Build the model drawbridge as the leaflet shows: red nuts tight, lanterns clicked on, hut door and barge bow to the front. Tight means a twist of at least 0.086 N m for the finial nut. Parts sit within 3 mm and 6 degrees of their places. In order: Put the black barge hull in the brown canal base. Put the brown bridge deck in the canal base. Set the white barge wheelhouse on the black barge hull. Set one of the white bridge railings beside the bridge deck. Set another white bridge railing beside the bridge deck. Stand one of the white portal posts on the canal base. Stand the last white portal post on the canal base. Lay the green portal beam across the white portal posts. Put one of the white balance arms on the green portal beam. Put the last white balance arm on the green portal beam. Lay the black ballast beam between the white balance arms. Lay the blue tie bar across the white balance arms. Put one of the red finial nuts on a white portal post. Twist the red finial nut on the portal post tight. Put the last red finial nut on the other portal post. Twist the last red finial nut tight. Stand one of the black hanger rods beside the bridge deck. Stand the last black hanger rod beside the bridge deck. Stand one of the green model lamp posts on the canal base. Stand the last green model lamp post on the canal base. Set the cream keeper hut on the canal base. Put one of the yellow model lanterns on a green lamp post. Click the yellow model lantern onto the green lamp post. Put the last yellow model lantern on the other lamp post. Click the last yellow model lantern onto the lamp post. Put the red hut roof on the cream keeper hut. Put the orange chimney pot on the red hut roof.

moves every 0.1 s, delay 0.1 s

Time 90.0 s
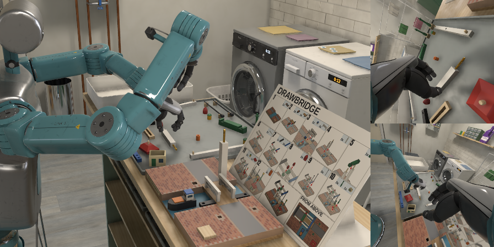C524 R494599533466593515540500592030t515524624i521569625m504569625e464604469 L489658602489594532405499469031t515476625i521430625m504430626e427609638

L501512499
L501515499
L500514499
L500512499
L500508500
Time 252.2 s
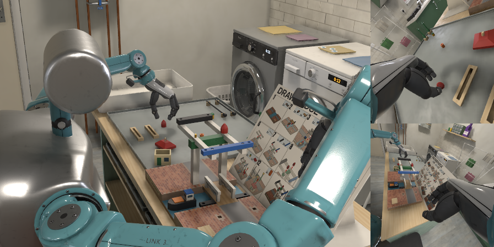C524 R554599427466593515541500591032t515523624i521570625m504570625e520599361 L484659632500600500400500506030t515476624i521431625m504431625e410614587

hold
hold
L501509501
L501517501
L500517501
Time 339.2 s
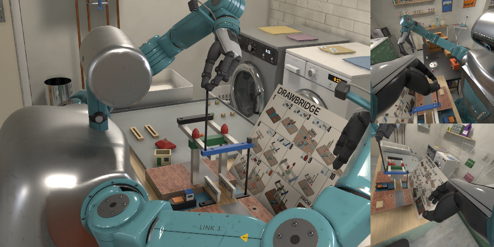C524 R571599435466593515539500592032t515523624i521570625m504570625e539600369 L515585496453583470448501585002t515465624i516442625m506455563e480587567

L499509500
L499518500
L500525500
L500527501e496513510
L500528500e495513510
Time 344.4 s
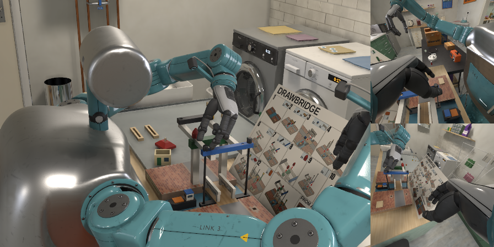C524 R571599435466593515539500592032t515523624i521570625m504570625e539600369 L515619496453583469448502585028t514482626i516422627m506457587e477606578

Lt501525497i505481498m499447530
Li504489498m501463509
Lt500506498m501481500
hold
L500498500t500498501i501503501m500503500
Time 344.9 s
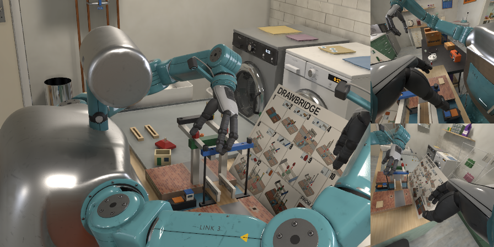C524 R571599435466593515539500592032t515523624i521570625m504570625e539600369 L515619496453583469448502585096t516511623i521396625m504396626e477606578

L500488502t500492502i501508501m500511500
L501477506501498500500t500487501i500511500
L504477518503494499500t500486500i500507499m500511499e490482503
L506483531505490498500t499490499i500504498m500511499e483485508
L508493542506486498500t499490500i500506499m500512500e477493513
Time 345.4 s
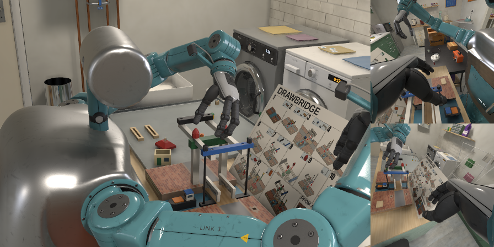C524 R571599435466593515539500592032t515523624i521570625m504570625e539600369 L516611502455584469443500582074t516497624i521408626m504409625e475602578

L510503549507484498500t500487500i500511500m500512500e474499515
L510508552508483498500t500487500i500512500m500512500e474500514
L510508551508483498500t500489500i500512500m500512500e475500512
L511508550508483498500t500491500i500512500m500511500e479499509
L513508550509483498500t500491500i500512500m500505500
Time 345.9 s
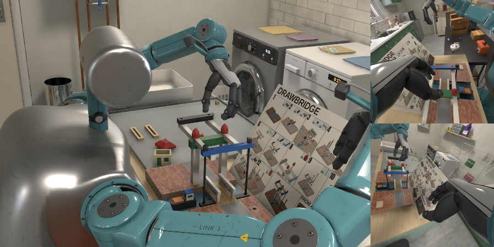C524 R571599435466593515539500592032t515523624i521570625m504570625e539600369 L522613529468590469420493560040t515481624i521423625m504428625e462600585

L515508548509483498500t500498500i500505500m500504500
L518508546508483498500t500497500i500504500
L521507545508482498500t500499500m500501500
L523507544509482498500t501494499i500505499m500502499
L526508542509483498500t500499500i500501500m500501500
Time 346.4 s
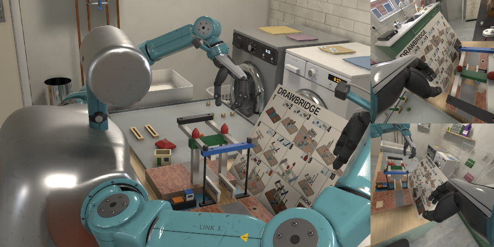C524 R571599435466593515539500592032t515523624i521570625m504570625e539600369 L533618555481595474405489529027t515475624i521433626m504433625e456600588

L529508540508483498500t500499500m500500501e508495496
L532508538508483498500m500499500e512495493
L534508537509483497500i500499500m500499500e517495492
L536508536509483497500e521496489
L538508535509483497500e526496486
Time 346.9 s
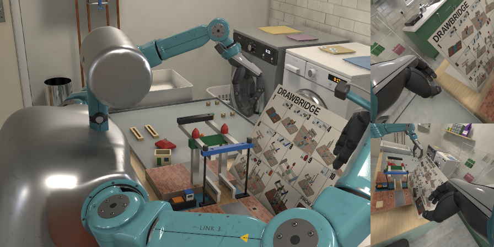C524 R571599435466593515539500592032t515523624i521570625m504570625e539600369 L550622576492598484401491496025t515473624i521434625m504433625e462598585

L539508534509483498500e531497481
L538509534509483498500e534499477
L535513531508484497500e534503477
L530518526507487497500e530507478
L519526515504492498500e517511489
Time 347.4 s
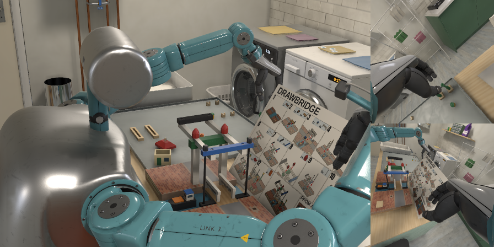C524 R571599435466593515539500592032t515523624i521570625m504570625e539600369 L570628595498600496406497465025t515473624i521433625m504433625e479598574

L509532505502497499500e503514502
L503529501
L501520500
L501510499
hold
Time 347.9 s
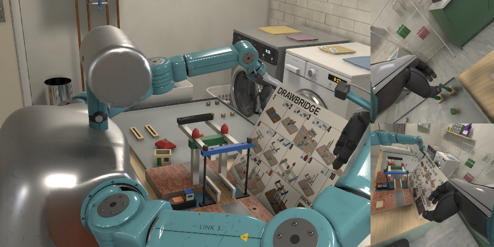C524 R571599435466593515539500592032t515523624i521570625m504570625e539599369 L573641598499600499408499460025t515473624i521433625m504433625e482604573

hold
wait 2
L499509499501500500500
L499518498
L499524499
L500526500
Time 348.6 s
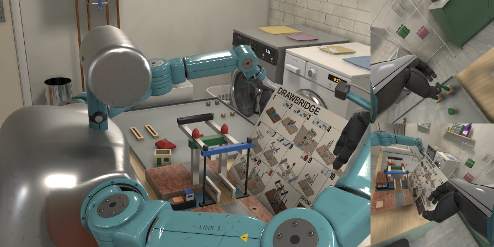C524 R571599435466593515539500592032t515523624i521570625m504570625e539599369 L573645597499600500408500460025t515473624i521433625m504433625e480606574

L500527500
L500526500
L500520500
L500514500
L500507500
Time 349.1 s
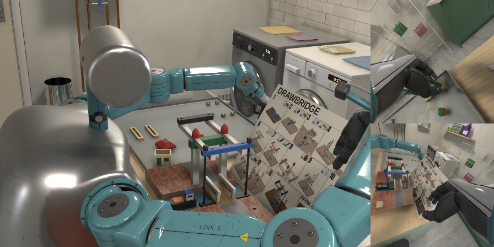C524 R571599435466593515539500592032t515523624i521570625m504570625e539599369 L573658597499600500408499460025t515473624i521433625m504433625e479612576

hold
hold
Lt500498500i500503500m500503500
Lt500495500i500505500m500505500
Li500505500m500505500
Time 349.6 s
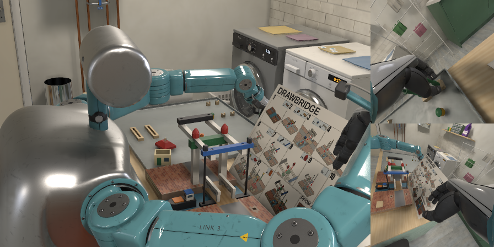C524 R571599435466593515539500592032t515523624i521570625m504570625e539599369 L573660597500600500408500460023t515472624i521435625m504434625e479613576

Lt500496500i500505500m500505500
Lt500496500i500505500m500505500
Lt500496500i500505500m500505500
Lt500496500i500506500m500505500
Lt500496500i500506500m500505500
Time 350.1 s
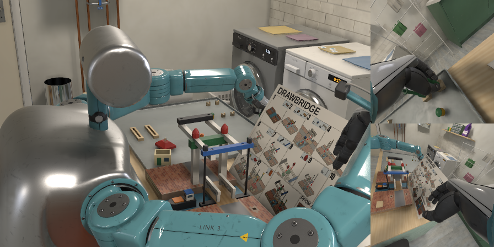C524 R571599435466593515539500592032t515523624i521570625m504570625e539599369 L573660597500600500408500460009t515466624i521442626m504442626e479613576

Lt500501500m500500499
Lt500493498i500504498m500502499
L500500500500499500500t501485495i499507496m500504497
Le499496500
L500499500i499507497m500505498
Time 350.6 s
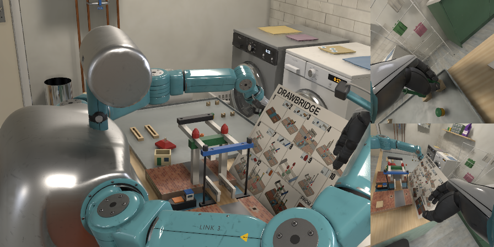C524 R571599435466593515539500592032t515523624i521570625m504570625e539599369 L573660597500600500409500459005t515464624i521446625m504443625e479613576

L500492500
L500486500i500508497
L500483500
L500484500
L500490500
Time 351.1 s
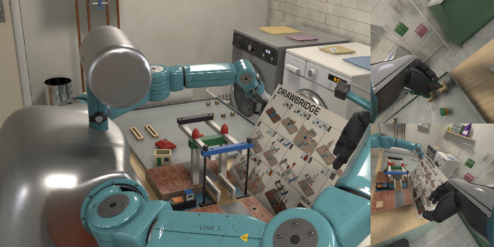C524 R571599435466593515539500592032t515523624i521570625m504570625e539600369 L573654597500600500409500460004t515464624i522446625m504443625e479610576

hold
L500500500
hold
hold
L500485500
L500469500
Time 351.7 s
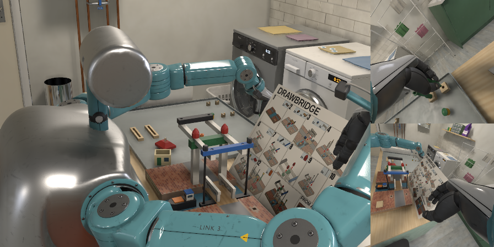C524 R571599435466593515539500592032t515523624i521570625m504570625e539600369 L573652597499600500409499459004t515464624i522446625m504443625e480609576

L500456499
L499451498
L495449493
L491452484501501500500m501506497e492472497
L484461473e481476507
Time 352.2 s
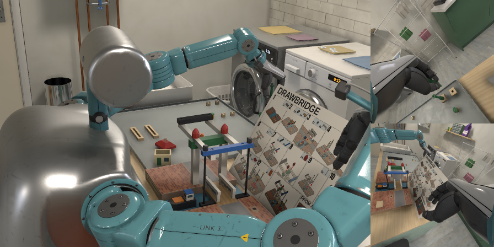C524 R571599435466593515539500592032t515523624i521570625m504570625e539600369 L572627595500600500408500460004t515464624i522446625m504443625e481599572

L478472464e474484513
L475483458500500500500e473488514
L473491455t502485495i498508497m500507497
L473494454500501500500t502483494i498510497m500508497
L474495453i499510496
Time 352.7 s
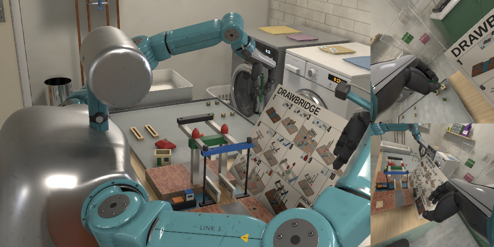C524 R571599435466593515539500592032t515523624i521570625m504570625e539600369 L559616574501600502408501460004t515463624i521446625m504443625e469590578

L477495451
L480494450500501501500m501508496e495487496
L483494449
L485494448
L489494447500500500500
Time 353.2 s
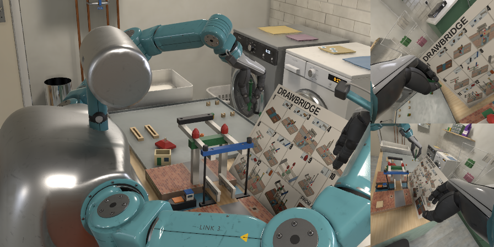C524 R571599435466593515539500592032t515523624i521570625m504570625e539600369 L547612548501600503408502462003t516463624i522448625m504444626e464584578

L493495447500501500500
L497494446e519483475
L499494446e521482470
L501494446500500500500t501485494i498507497e521483467
L503495447501501500500t502483494i498508497e521485464
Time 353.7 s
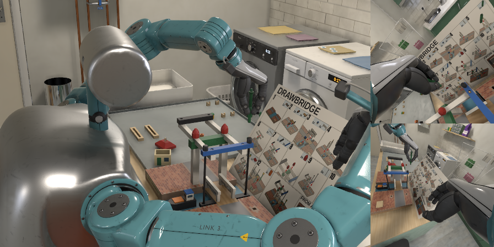C524 R571599435466593515539500592032t515523624i521570625m504570625e539599369 L543609518501600503407502462003t516463624i522448625m504444626e473576566

L504499447
L504504449
L503514459m501509496
L502524471
L501532483500501499500
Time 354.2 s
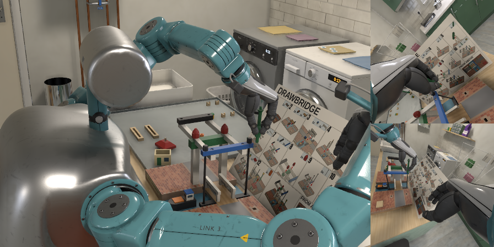C524 R571599435466593515539500592032t515523624i521570625m504570625e539600369 L545613493501600504407502463003t516463624i521447625m504443626e484571546

L501535491t500489496i500506498m501507496e509509497
L501536496e508511501
L500537499e508513503
L500538500e508514503
L500537501
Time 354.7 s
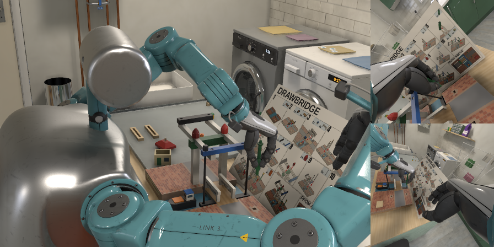C524 R571599435466593515539500592032t515523624i521570625m504570625e539600369 L545632489502600504407503464003t516463624i522447625m504443625e490577544

L499537500
L499535500
L500528500
L500519500
L500513500
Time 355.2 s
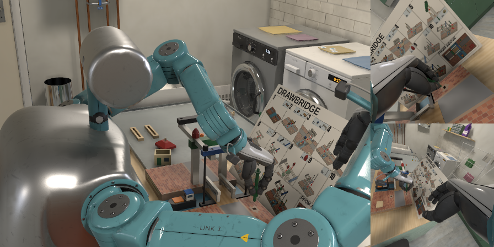C524 R571599435466593515539500592032t515523624i521570625m504570625e539600369 L545650489502600504407503464003t516463624i522447625m504443625e494585545

L500509500
hold
hold
hold
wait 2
L500500501499500499500
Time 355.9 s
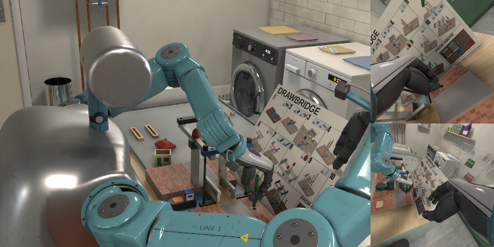C524 R571599435466593515539500592032t515523624i521570625m504570625e539600369 L545653489502600504407503464003t516463624i522447625m504443625e495588545

L500501501499500498500e498498503
L500502501e499498500
L500502500
L500504500
L500505500
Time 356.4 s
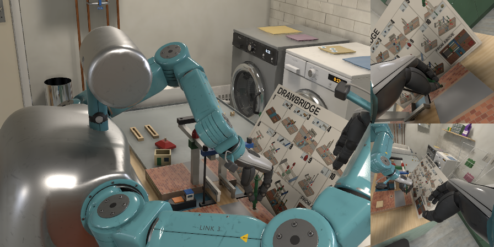C524 R571599435466593515539500592032t515523624i521570625m504570625e539600369 L545654489504600503407505464003t516463624i522447625m504443625e495587545

L500506500
L500507500
L500507500
L500506500
L500505500
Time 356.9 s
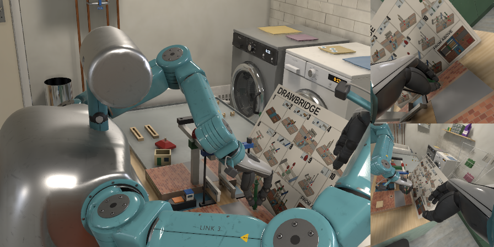C524 R571599435466593515539500592032t515523624i521570625m504570625e539600369 L545657489504600503407505464003t516463624i522447625m504443625e496589545

L500505500
hold
hold
Lt502487495i499506497m500508496
Lt502485495i498507497m500509496
Lt502483494i498508497m500510496
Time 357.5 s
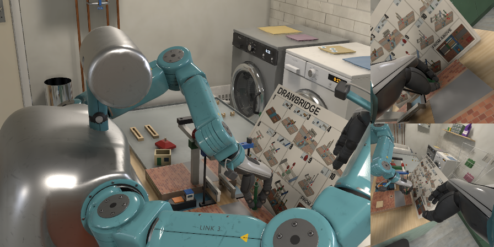C524 R571599435466593515539500592032t515523624i521570625m504570625e539600369 L545658489504600503407505464003t516463624i522447625m504443625e496590545

Lt501485495i499507497m501509496
Lt502484494i499509496m501510495
hold
Lt501488496i499507498m501507497
Lt500496499i500502499m500502499
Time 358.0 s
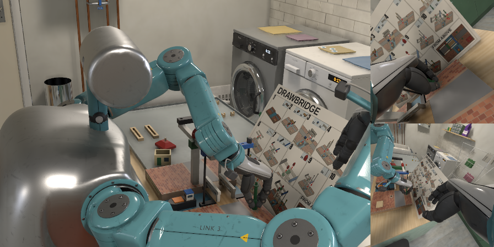C524 R571599435466593515539500592032t515523624i521570625m504570625e539600369 L545658489504600503407505464003t516463624i521447625m504444625e496590545

Lt500501500i500499500m500499500
Lt500501500i500499500m500499500
Lt500502500i500498500m500498500
Lt500502500i500498500m500498500
Lt500505500i500492500m500495500
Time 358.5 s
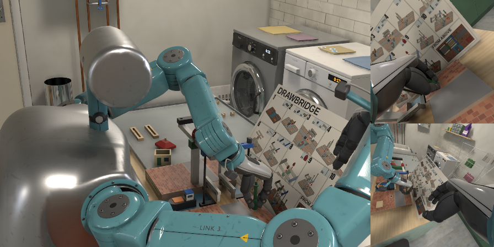C524 R571599435466593515539500592032t515523624i521570625m504570625e539600369 L545658489504600503407505464007t516465624i521445625m503441626e496590545

Lt500505500i500491500m501495499
Lt500503500i500492500m501497500
Li500497500
L500498500t500503500i500497500m500497500
L500489500
